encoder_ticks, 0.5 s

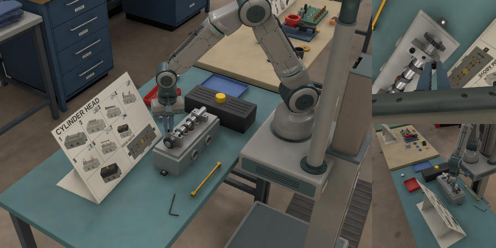R joints -42 25 -5 112 3 43 81, 434 286 159, 0 0 -100, 72 69 0, 9. Torso joints 554. Camera -289 1296 1144, 43 -66 -61, -84 -54 0
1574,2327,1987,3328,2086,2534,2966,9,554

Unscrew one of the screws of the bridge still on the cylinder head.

1725,2328,2170,3327,1974,2537,2293,0,554
